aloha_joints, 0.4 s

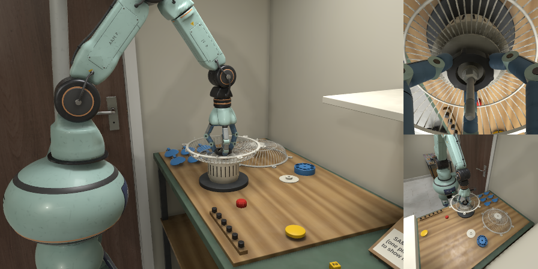R joints -4 26 115 0 34 45, 437 31 135, 0 0 -100, 75 -66 0, 48, tips 0 -32 146, 27 16 146, -28 16 146. Torso joints 307. Base. Camera 19 -992 494, 31 91 -27, 94 -33 -3
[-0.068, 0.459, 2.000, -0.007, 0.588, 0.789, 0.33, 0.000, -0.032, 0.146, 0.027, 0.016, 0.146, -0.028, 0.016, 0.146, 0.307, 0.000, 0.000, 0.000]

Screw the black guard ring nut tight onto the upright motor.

[-0.067, 0.461, 1.999, -0.009, 0.585, 1.638, 0.23, 0.000, -0.008, 0.136, -0.001, -0.001, 0.131, -0.002, -0.002, 0.132, 0.307, 0.000, 0.000, 0.000]
